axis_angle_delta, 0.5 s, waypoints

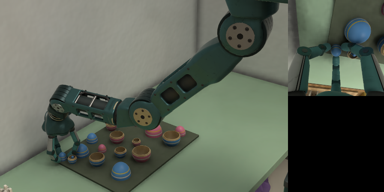R 639 22 24, 0 0 -100, -90 44 0, 29, tips 0 -23 153, 20 11 153, -20 11 152. Base. Camera -201 954 869, 44 -77 -46, -88 -48 -3

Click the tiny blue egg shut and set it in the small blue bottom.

position: 0.0 0.0 0.0; rotation: 0.12 -0.99 -0.02 0.1; gripper: 0.8; thumb: 0.0 0.6 0.0; index: -0.5 -0.3 0.0; middle: 0.4 -0.2 0.0
